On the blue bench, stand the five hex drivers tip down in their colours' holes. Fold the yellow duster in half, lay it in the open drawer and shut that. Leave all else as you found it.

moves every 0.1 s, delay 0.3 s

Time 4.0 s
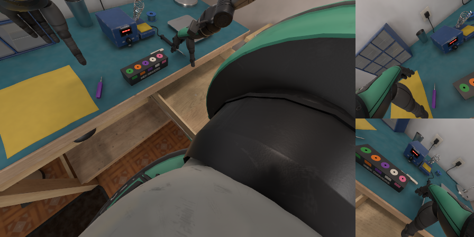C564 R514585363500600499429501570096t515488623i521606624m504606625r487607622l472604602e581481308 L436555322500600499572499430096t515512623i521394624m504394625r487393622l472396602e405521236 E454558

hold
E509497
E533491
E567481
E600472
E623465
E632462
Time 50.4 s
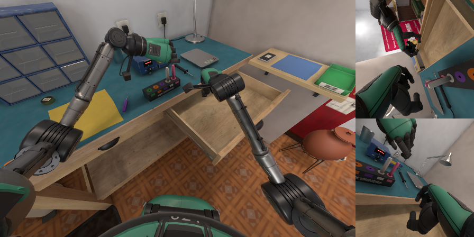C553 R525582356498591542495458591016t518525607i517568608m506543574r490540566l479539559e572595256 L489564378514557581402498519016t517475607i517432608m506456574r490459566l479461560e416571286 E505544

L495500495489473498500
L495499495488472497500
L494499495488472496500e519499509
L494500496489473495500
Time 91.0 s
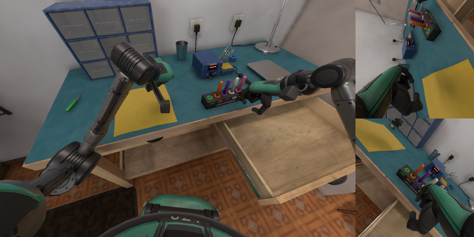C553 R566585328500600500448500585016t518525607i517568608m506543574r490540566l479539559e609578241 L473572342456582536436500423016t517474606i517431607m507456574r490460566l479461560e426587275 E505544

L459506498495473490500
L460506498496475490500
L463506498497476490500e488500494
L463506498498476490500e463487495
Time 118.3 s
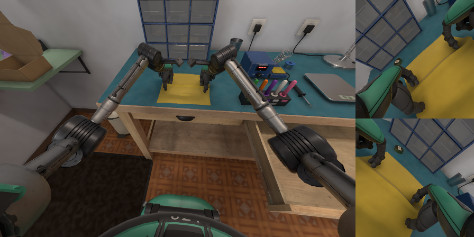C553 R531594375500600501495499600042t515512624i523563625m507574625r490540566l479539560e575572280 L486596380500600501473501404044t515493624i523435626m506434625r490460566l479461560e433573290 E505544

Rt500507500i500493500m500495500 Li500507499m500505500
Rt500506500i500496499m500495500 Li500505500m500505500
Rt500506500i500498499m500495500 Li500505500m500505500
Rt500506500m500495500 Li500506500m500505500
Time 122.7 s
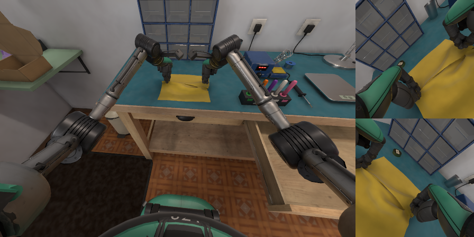C553 R531588374500600501495499600000t516547620i524551626m505538618r490544555l478543550e574570281 L486590380500600501473501404000t517468623i522457623m505461621r490457556l478458551e433571292 E505544

Rt498494501r500498504l501498504 L499500499i496509495
Rr500498504
Rr500499503l501499503
Rt499501500i500497499m499500500r500499502
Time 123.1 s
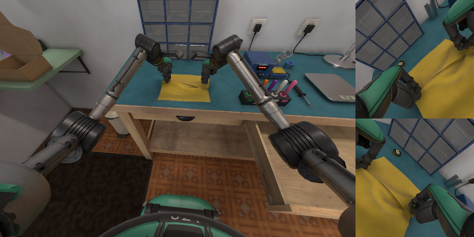C553 R531588374500600501495499600000t516541622i524551626m505547624r490542557l478541552e574570281 L486590380500600501473501404000t517468623i523456623m505461621r490457556l478458551e432571291 E505544

R499499500t501512496i498492497m499494497l500500501 L500500500
R495497499t503522491i497488494m500490494r500500499l500500499 L500504500
R491495497t503522490i497491496m500490494 L500509500
R492496497t502512495i498497498m500497497r500501500l501500500 L500508500
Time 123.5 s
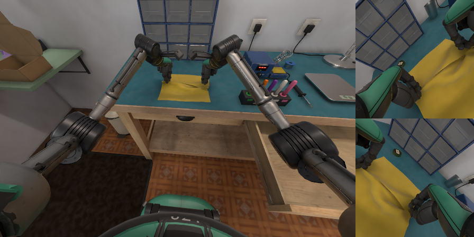C553 R531588374500600501495499600000t515542621i523548625m504547624r490541560l479540554e574570281 L486590380500600501473501404000t517467623i524456623m505460622r490457556l478458551e432571291 E505544

Rt499490501i500512502m498515502r500499504l500499503 L500503500
Rt498471503i501524502m499529503
Rt499468503i502524501m500528503
Rt499478501i500519499m500518500r500500502l500500502
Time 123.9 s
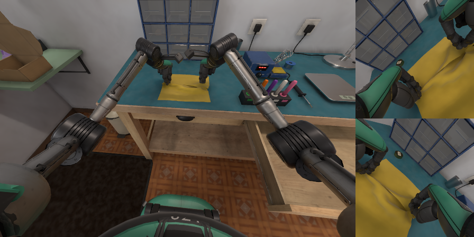C553 R528586374500600501495499600000t516542621i524555626m505553624r490541561l479540555e573570282 L486593380500600501473501404000t517467623i524456623m505460622r490457556l478458551e432572291 E505544

Rt500492500m500508500r500500502
Rr500500502
Rm501502500r500500502l501500502
hold
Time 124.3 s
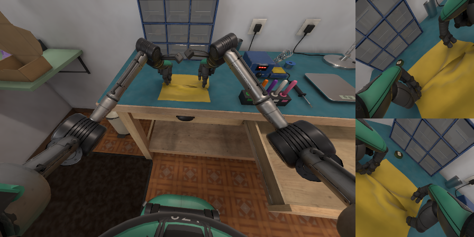C553 R528586374500600501495499600048t515514623i524578626m505577626r490541564l478539557e573570282 L486593380500600501473501404000t517467623i524456623m505460622r490457556l478458551e432572291 E505544

Rt500501501
Ri500499500m500499500r500500501
hold
Rt500501500
hold
R500500500
R500507500
R500515500
R500517500e503504496
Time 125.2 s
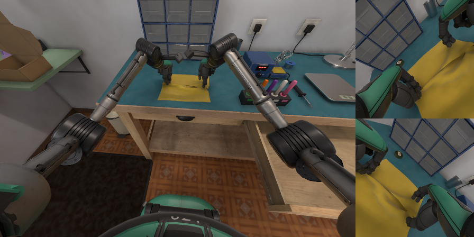C553 R528587374500600501495499600048t515515624i524578626m506578626r490541566l479539559e573570282 L486593380500600501473501404000t517467623i524456623m505460622r490457556l478458551e432572291 E505544

R500513499
R500508499
R500507499
R500505500
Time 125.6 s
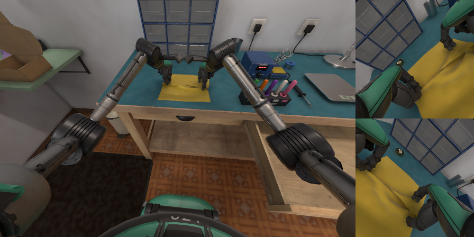C553 R528593374500600501495499600048t515515624i524578626m506578626r490541566l479539559e574571280 L486593380500600501473501404000t517467623i524456623m505460622r490457556l478458551e432572291 E505544

hold
Rm500501499
hold
Rt500501500i500497500m500498500
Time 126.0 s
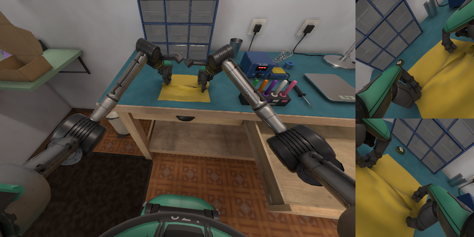C553 R528594374500600501495499600048t515515624i524578626m506578625r490541566l479539559e574572280 L486593380500600501473501404000t517467623i524456623m505460622r490457556l478458551e432572291 E505544

Rt500505500i500494499m500496500
Rm500496500
Ri500494500m500495500
Rt500505500m500495500
Ri500496500m500495500
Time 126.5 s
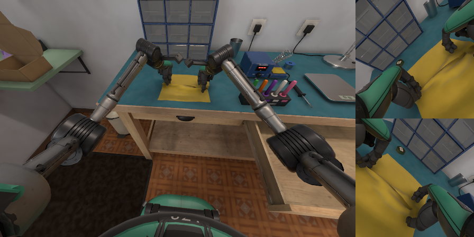C553 R528594374500600501495499600043t515516624i524573625m506575625r490541566l479539559e574572281 L486593380500600501473501404000t517467623i524456623m505460622r490457556l478458551e432572291 E505544

Rt500505500i499494500m500495500
Rt500506500m500495500
Ri500495500m500495500
Rt500502500i500494500m500495500
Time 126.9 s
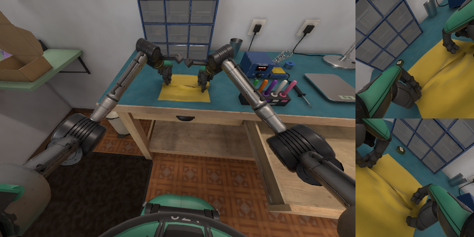C553 R528594374500600501495499600036t515516625i524567626m506568625r490541566l479539559e574572281 L486593380500600501473501404000t517467623i524456623m505460622r490457556l478458551e432572291 E505544

Ri500494500m500495500
Ri500494500m500495500
Ri500493500m500495500
Ri500493499m500495500
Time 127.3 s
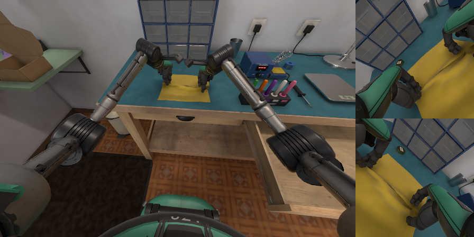C553 R528594374500600501495499600031t515516625i524561626m506562625r490541566l479539559e574572281 L486593380500600501473501404000t517467623i524456623m505460622r490457556l478458551e432572291 E505544

Ri500497499m500495500
Rm500495500
Rm500495500
Rm500495500
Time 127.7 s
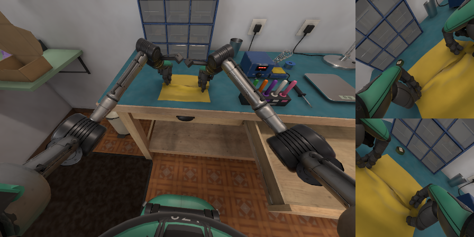C553 R528594374499600502496498600025t515517625i524557626m506557625r490541566l479539559e574572280 L486593380500600501473501404000t517467623i524456623m505460622r490457556l478458551e432572291 E505544

Rm500495500
Rm500494500
Rt501513499i499496499m500496498r500500499
Rt502524495i498490497m499491495r500500497l500500498
Rt503533490i497485494m499487491
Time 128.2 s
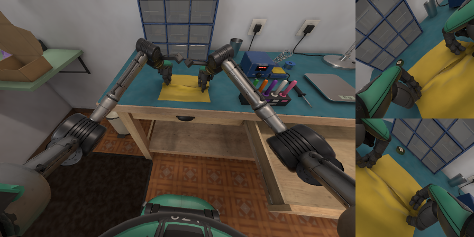C553 R528594374500600501495499600022t514517625i524557625m506552626r490541566l479539559e574572280 L486593380500600501473501404000t517467623i524456623m505460622r490457556l478458551e432572291 E505544

Rt503530490i497488495m499489493r500500497l501500497
Ri498492497m500490495r500500497
Rt502521492i498492497m500490495l501501498
Rt502522492i498491497m499489495r500500497l500500498
